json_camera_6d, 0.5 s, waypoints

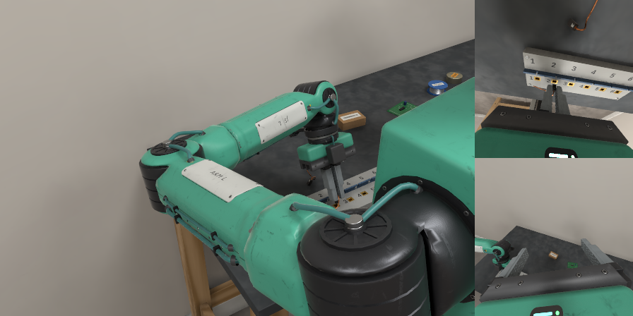R 434 -392 929, -61 5 79, 57 -66 48, 110. L 210 76 1054, 26 94 23, 88 -33 35, 7. Camera 1601, -6 -80 -59
{"right": {"position": [0.434, -0.392, 0.929], "rotation": [-0.549, -0.748, -0.372, 0.573, -0.661, 0.485], "gripper": 0.110}, "left": {"position": [0.210, 0.076, 1.054], "rotation": [-0.399, -0.111, 0.910, 0.879, -0.328, 0.345], "gripper": 0.007}}

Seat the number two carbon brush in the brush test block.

{"right": {"position": [0.434, -0.392, 0.928], "rotation": [-0.549, -0.748, -0.373, 0.572, -0.662, 0.484], "gripper": 0.110}, "left": {"position": [0.210, 0.081, 1.059], "rotation": [-0.401, -0.119, 0.908, 0.880, -0.324, 0.347], "gripper": 0.005}}
